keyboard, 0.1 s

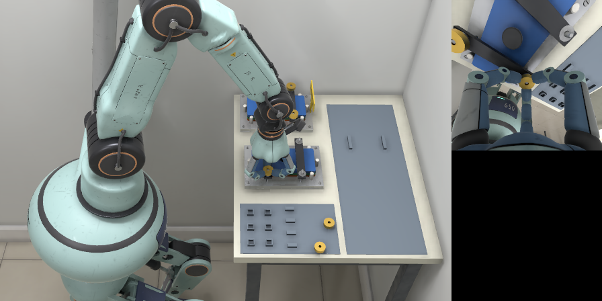R 97 1160 904, 0 100 0, 10 0 -100, 19, tips 0 -18 132, 15 9 132, -15 8 132. Base. Camera 1209, 0 77 64, 100 1 0

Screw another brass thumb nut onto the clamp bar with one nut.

> e12 x14
